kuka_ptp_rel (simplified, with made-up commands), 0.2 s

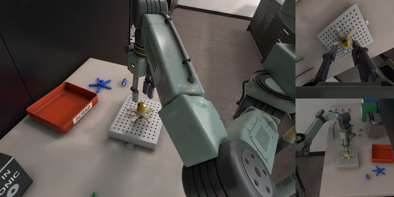R joints -54 105 61 120 -118 -106 155, 579 -57 144, 0 0 -100, -75 -67 0, 40. Torso joints 606. Base. Camera 583 367 511, -4 -74 -67, -100 -3 9

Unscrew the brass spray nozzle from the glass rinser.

PTP_REL {A1 0.11, A2 -0.02, A3 -0.05, A4 -0.13, A5 0.03, A6 -0.13, A7 0.60}
SET_torso({t1 -1.0})
